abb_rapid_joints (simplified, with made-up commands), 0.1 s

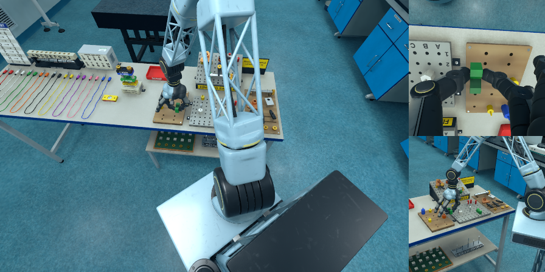R joints 21 33 15 119 -11 28 -49, 630 -73 119, 4 4 -100, 63 77 6, 14, tips 0 -21 175, 30 101 174, 0 16 177, -30 99 174. Torso joints 624. Camera -3 165 875, 44 -29 -85, -55 -83 0
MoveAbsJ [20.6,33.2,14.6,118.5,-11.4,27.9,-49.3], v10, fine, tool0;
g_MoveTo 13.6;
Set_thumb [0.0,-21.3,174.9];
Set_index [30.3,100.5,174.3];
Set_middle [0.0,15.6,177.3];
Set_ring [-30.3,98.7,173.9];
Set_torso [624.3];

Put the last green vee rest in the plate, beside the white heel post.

MoveAbsJ [27.8,31.4,15.1,122.8,-11.7,26.1,-55.1], v400, fine, tool0;
g_MoveTo 0.0;
Set_thumb [0.0,-4.1,167.6];
Set_index [30.3,99.5,174.9];
Set_middle [0.0,-11.4,164.4];
Set_ring [-30.3,95.9,175.7];
